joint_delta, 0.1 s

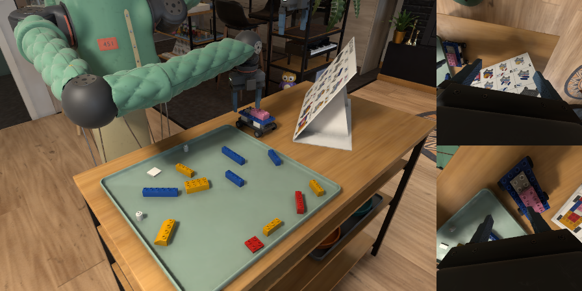R joints 83 2 -88 104 -97 93 -59, 553 276 109, 0 0 -100, 33 94 0, 72. L joints 31 123 -31 128 115 -76 17, 438 600 300, 0 0 -100, 0 100 0, 110. Torso joints 612. Base. Camera 1260 -322 558, -69 46 -55, 57 82 -3

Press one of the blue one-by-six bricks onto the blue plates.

R492522502506493502575515 L500500499500499501500500 T501 B500500500
